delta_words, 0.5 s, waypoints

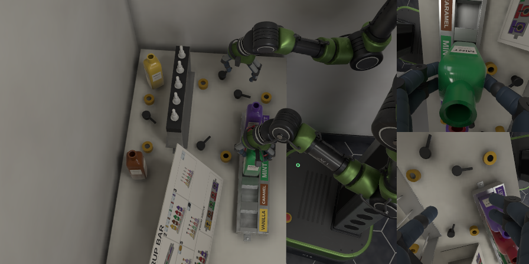R 123 1325 825, 4 100 -1, 93 -4 -36, 68, tips 0 -43 146, 12 42 147, -12 42 147. L 158 1365 542, 3 100 0, -100 3 9, 49, tips 0 31 145, 12 -34 146, -12 -34 146. Base. Camera 1548, -1 91 41, 100 1 0

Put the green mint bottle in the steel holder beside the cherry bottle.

R right 0 open 1t500500500i500500500m500500500 L left 1 down 28 away 3 tipright 1 close 15t500475491i500523495m500522495
